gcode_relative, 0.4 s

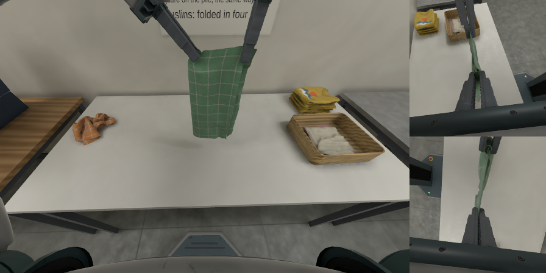R 544 -110 433, -4 11 -99, 100 0 -4, 2. L 545 28 438, -7 -65 -76, -100 5 5, 10. Base. Head 0 49. Camera 134 1 576, 66 0 -75, 0 -100 0

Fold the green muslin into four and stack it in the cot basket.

T1 G91 G1 X-2.9 Y4.6 Z14.4 A-2.4 B0.9 C-0.5 S1.0
T2 G91 G1 X-3.0 Y4.4 Z7.3 A-0.1 B0.6 C0.1 S0.7
